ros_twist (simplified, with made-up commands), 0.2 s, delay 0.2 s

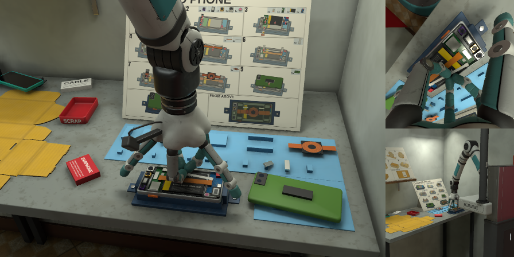R 529 -36 29, 0 0 -100, 99 13 0, 5, tips 0 -10 132, 107 -35 134, 8 10 133, -6 8 133, -107 -35 134. Base. Camera 81 -281 485, 74 37 -57, 42 -91 -4

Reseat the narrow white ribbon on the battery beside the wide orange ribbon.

twist: {linear: {x: 0.002, y: 0.000, z: 0.004}, angular: {x: 0.07, y: -0.12, z: 0.00}}
gripper: {position: 0.000}
thumb: {thumb_x: 0.000, thumb_y: 0.000, thumb_z: 0.000}
index: {index_x: -0.005, index_y: 0.001, index_z: -0.002}
middle: {middle_x: 0.000, middle_y: 0.000, middle_z: 0.000}
ring: {ring_x: 0.000, ring_y: 0.000, ring_z: 0.000}
little: {little_x: 0.005, little_y: 0.004, little_z: 0.006}
cmd_vel: {linear: {x: 0.000, y: 0.000}, angular: {z: 0.00}}
